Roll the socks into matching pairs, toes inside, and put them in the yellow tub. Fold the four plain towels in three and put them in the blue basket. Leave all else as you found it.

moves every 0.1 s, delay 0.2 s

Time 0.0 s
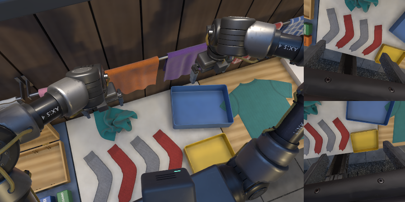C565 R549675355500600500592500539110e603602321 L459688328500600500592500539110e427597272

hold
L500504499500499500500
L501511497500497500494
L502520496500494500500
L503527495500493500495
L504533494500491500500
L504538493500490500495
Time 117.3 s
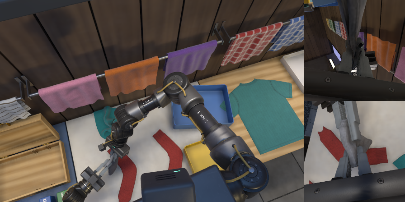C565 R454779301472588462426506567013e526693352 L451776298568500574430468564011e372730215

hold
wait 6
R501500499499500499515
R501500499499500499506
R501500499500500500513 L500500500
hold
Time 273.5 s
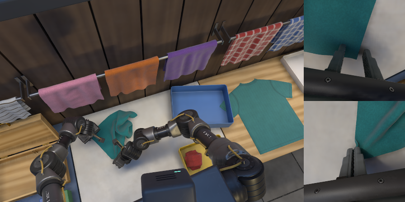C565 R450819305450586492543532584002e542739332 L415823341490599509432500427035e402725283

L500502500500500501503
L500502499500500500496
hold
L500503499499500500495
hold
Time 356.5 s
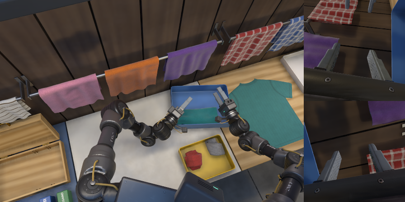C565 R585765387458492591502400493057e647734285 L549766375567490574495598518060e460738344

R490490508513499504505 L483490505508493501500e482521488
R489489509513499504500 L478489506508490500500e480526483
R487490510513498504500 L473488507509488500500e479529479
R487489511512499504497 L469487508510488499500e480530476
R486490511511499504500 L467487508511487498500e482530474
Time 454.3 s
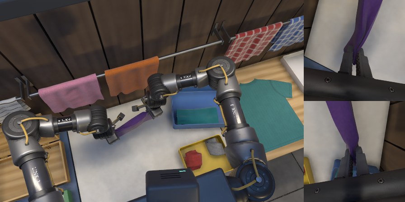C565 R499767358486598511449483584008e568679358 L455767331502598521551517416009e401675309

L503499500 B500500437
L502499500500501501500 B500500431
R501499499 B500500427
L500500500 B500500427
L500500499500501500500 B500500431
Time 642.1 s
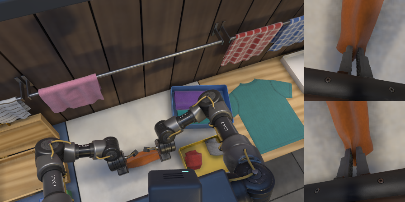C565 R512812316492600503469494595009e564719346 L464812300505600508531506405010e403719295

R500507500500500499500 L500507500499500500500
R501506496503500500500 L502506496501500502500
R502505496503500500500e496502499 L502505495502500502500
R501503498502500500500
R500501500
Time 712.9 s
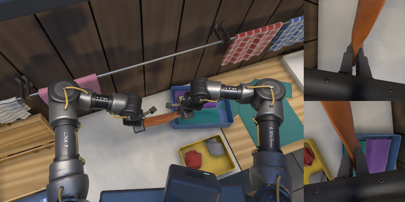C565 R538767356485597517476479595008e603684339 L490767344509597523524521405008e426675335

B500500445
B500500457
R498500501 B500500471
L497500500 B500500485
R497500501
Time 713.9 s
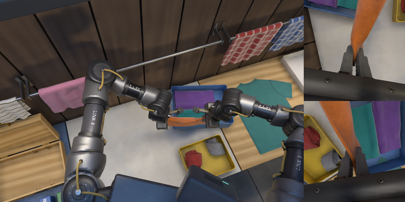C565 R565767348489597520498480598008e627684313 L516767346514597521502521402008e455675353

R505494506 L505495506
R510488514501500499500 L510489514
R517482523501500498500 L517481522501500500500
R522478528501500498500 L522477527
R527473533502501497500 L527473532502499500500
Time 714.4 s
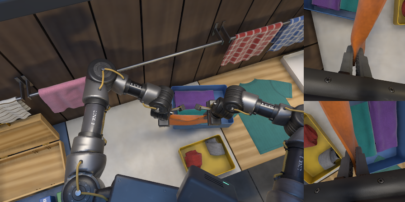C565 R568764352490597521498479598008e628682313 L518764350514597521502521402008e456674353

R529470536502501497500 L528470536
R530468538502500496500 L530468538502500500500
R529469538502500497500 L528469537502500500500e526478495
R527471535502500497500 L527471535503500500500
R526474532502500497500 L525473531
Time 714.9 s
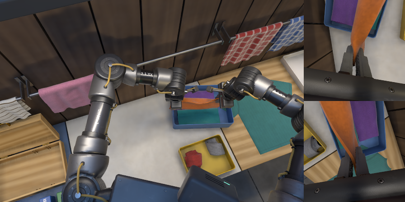C565 R582750369495597523497477597008e629672313 L532750367513596523503523403008e464665352

R521478525502500497500 L520478525502500500500
R515484519 L515484519
R507491511 L508491510
R502497504
R500499500
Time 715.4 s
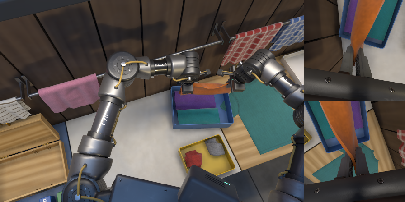C565 R592739382498597525496475597008e626664315 L543739380513596526503526403008e476657349

L499500500
hold
hold
hold
hold
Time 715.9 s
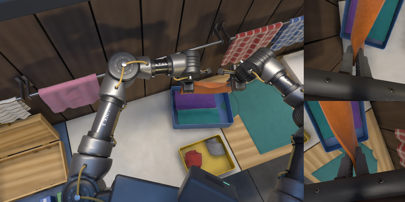C565 R592739382498597526496474597008e626664315 L542739380513596526503526403008e476657349

R501500500
hold
hold
hold
R500501499 L500500500
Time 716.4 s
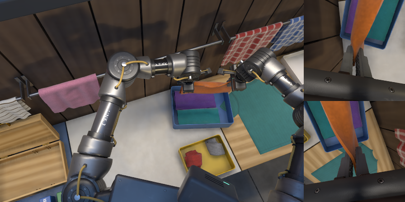C565 R593739383498597526496474597008e626664315 L542739380513596526503526403008e476657349

R500504499e499500500 L500504500e501503500
R499509500e499506500 L500510499e501508500
R500515500e499514500 L500516499e501515500
R500521500e500521500 L500521500e501521500
R501527500e500525500 L500526501e501526500
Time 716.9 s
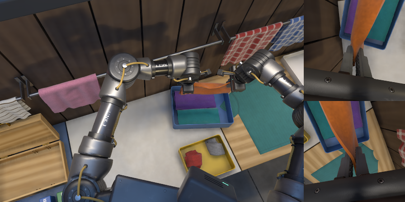C565 R592742382498597526496474597008e626665315 L542742380513596526504526403008e477659349

R500529500e500527500 L500529500e501527500
R500526500e500526500 L500526500e500526500
R500524500e500525500 L499525499e500525500
R500523500e500524500 L499523500e500524500
R500525500e500525500 L499525499e500525500
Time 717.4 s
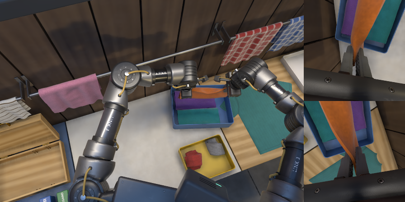C565 R593756382498597526496474597008e626679315 L543756380513596526503526403008e477673349

R500524500e500525500 L500524500e501524500
R500524500e500524500 L500524500e501524500
R500523500e500523500 L500523500e501524500
R500524499e500524500 L500523500e500524500
R500524499e500525500 L500524500e500524500
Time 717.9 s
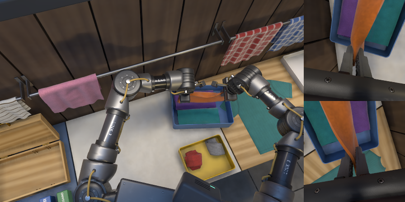C565 R593768383498597526496474597008e626689315 L542767380513596526503526403008e477683349

R500524500e500525500 L500524500e500524500
R500523500e500523500 L500523499e500523500
R500522500e500523500 L500522499e500523500
R500521500e500523500 L499522500e500523500
R500518500e500521500 L499519500e500521500
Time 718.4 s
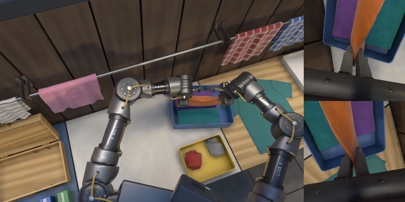C565 R593781382498597526496474597008e626704315 L543781380513596526503526403008e477698349

R500514500e500516500 L499514500e500516499
R500508500 L500507500e502508499
Le501504500
hold
hold
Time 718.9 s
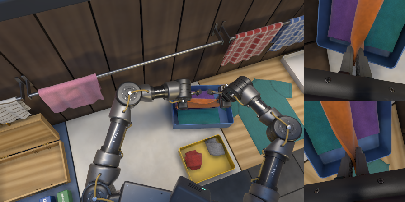C565 R593787383498597526496474597008e626710314 L543787381513596526503526403008e477704349

hold
hold
hold
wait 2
R499500507501500500500 L499500507501500500500
R499501515502500500500 L499501516502499501500
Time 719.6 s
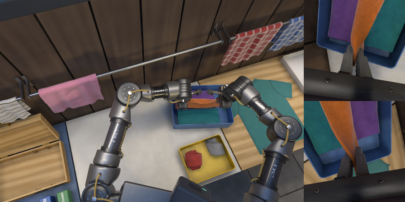C565 R593787382498597526496474597008e626710315 L542787380513596526503526403008e477705349

R498502525503501499500 L498502525503499501500
R498502531504501499500 L498502531504500501500
R498502535505500500500 L498502535505500501500
R498502535505500500500 L498503535505500501500
R499503532505500500500 L498504532505500501500
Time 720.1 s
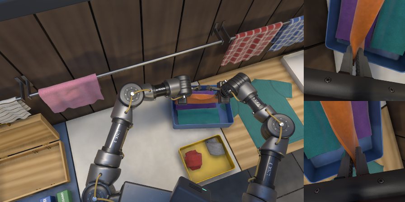C565 R592787391499596529496471596008e619711318 L542787389512595529504529404008e479706349

R499504528505500500500 L499504528506500500500
R499508524505500500500 L498508524506500500500
R499512520505501500500 L499512519505500500500
R499516514505501499500 L499516514504500500500
R500517510504500500500 L500517510504500500500
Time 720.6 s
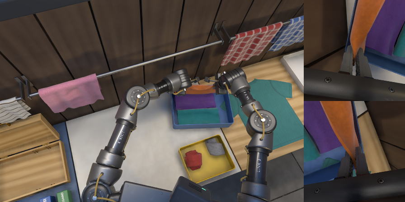C565 R591790407498593537496463593008e605716323 L541790406511592537504537407008e485711348

R500516504502500500500 L500516503502500500500
R500514498500500500500 L500513497500500500500
R500510494498500499500 L500510494498500500500
R501508493498500500500 L500508494498500500500
L500505496
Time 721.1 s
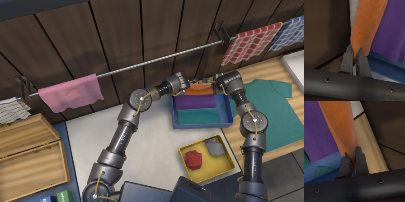C565 R591798410499592540496460592008e603722324 L541798408511591539504539408008e485716348

R501502498
hold
L500499499
Le502495499
hold
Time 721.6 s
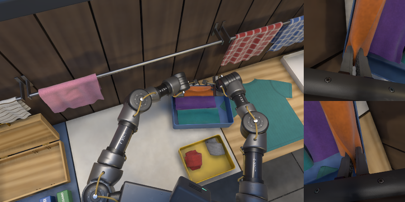C565 R591800409499592538496462592008e604722323 L541800407511592538504538407008e485717348

L500500500500500500500
hold
hold
hold
R500494501502500500500 L500494501503500500500
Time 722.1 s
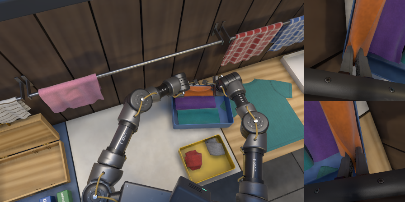C565 R591799409499592538496462592008e604722323 L541799407511592538504538407008e486716348

R500489503505500500500 L500488502506500500500
R500486504507500500500 L500485504508500500500
R500487503508500500500 L500487504508500501500
R500492503507500500500 L500493503506500501500
R500499502505500500500 L500499502505500501500
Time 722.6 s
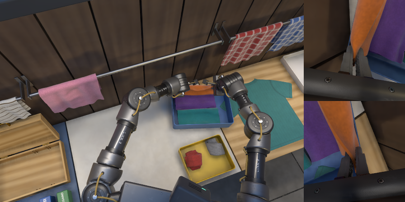C565 R591795410499590544496456590008e611720321 L541795408511589545504544411008e484713348

R500504501 L499503502
R499505500502500501500 L499505501502500500500
R500504497 L500505497
R501504493501500500500 L500504493
R501503489 L501503489501500500500
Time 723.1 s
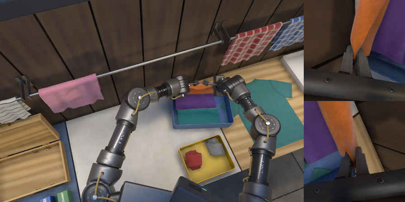C565 R591795411498587550497450587007e614721320 L541795409510586549504549413008e483713348

R500504487 L501503486
R500505486499500500500 L500505486500500500500
R501506486498500500500 L500506486498500500500
R501506488497500500500 L500506488
R501505490 L501505490498500500500
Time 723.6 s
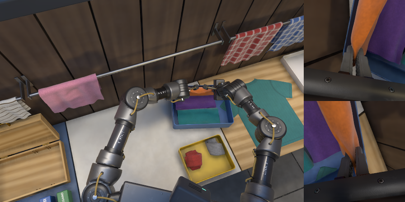C565 R591798405498587550496450587007e621723317 L541798403510586550504550413008e481714349

R500503494 L500503495498500500500
R500501498499500500500 L500501498
hold
hold
hold
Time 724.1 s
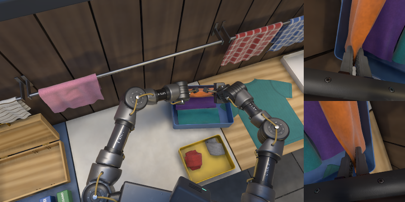C565 R592800401498588547497453588007e622723317 L541800399510588547504547412008e481715349

R500502495499500500500 L500502496499500500500
R500505491498500500500 L500504492498500500500
R500507488497500500500e503499499 L500507488497500500500
R501508487496500500500 L501508486496500500500
R501509487495500499500 L501510486495500500500
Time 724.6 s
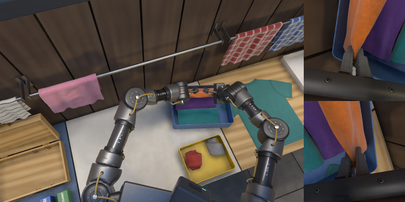C565 R592801400498589546496454589007e622723317 L541800398510588546504546411008e481715349

R501510487495500499500 L501510487495500499500e499501500
R500511488495500500500 L500512488495500499500e500504501
R501511489495500500500 L500511489495500500500
R500511490494500500500 L500511490494500500500
R500511491493500500500 L501510491494500500500
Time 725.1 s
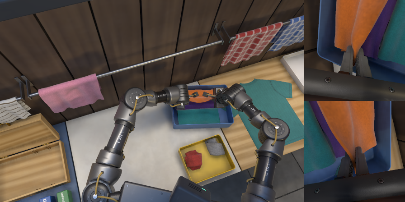C565 R592805394499592539496461592007e623723316 L542805392511591539504539408008e481717349

R500509493494500500500 L500509493494500499500
R500508494494500499500 L500508494494500499500
R500507494495500499500 L500507495494500500500
R500505496496500500500 L500505495495500500500
L500503497
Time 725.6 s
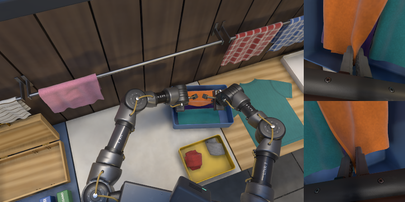C565 R592810390499596529496471595007e620725318 L542810388511595530504530405008e481721349

hold
R500500499
hold
hold
hold
R500500498498500500508 L500500498499500500514
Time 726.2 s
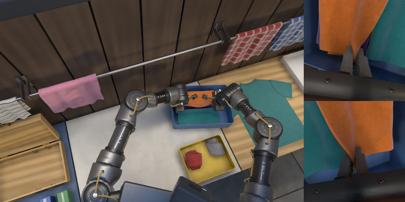C565 R592812388499596526496474596007e618726318 L542812386511596526504526404008e481722349

R500500496497500500519 L500500496498500500518
R500500494497500499500 L500501494496500500500
R500500493496500499524 L500501493495500500523
R500500492494500500500 L500500492494500500500
R501499492493500500513 L501499491493500500513
R500498491492500500500 L501498490492500499500
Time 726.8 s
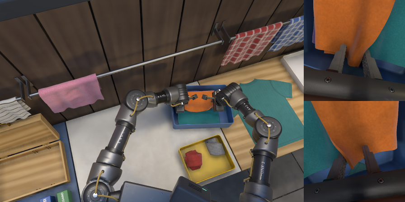C565 R592812386500598521496479598038e616725319 L542812384511597521504521402038e482722349

R500498490492500499507 L501498490492500499507
R500497491493500499500 L499497491494500500500
R500496492495500500500 L500497492495500500500
R500494493 L501494494
R501492494500500500503 L501492495500500500504
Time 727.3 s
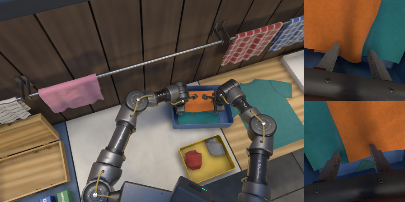C565 R592811382500600509496491599058e612724321 L542812380512599510505510401058e482722349

R501489495502500500500 L500488495502500500500
R500487496 L499487496502500500500
R499488497502500500500e509486497 L499488497502500500500
R500490498 L500490498
hold
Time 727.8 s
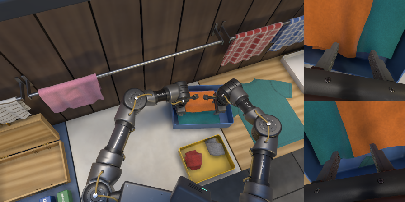C565 R592806379500600509496491599061e616720319 L542806377512599510505509401062e480718350

R500498500500500500504 L500498499
R500500500
hold
L500500500
R500500500500500500497
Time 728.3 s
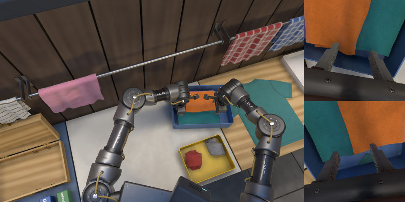C565 R593805379500599510496490599065e617718319 L542805377512599511505510401062e480718350

R500500500
hold
hold
R498501505501500500488 L501501505501500500489
R497502510501500500467 L502502511501500500467
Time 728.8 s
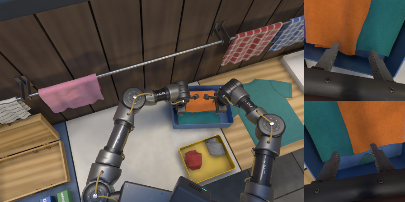C565 R593805379500599510496490599062e617718319 L542805377512599511505510401062e480718350

R495504517501500500500 L503504517501500500500
R494505522502500500473 L503506522502500500465
R494507524 L503507524
R495507523502501500485 L503507524502500500484
R495508520 L503507521
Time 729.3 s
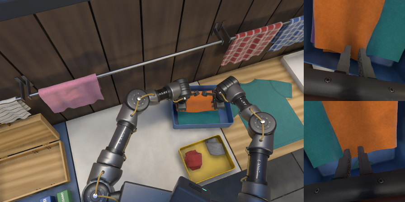C565 R590807387500599512496488599008e607721323 L544807385512598513505512401009e485720348

R496509516 L502508516
R498511511 L502511510501500500500
R499513507 L500514506
R500514504 L500514504
R501513504 L500512504
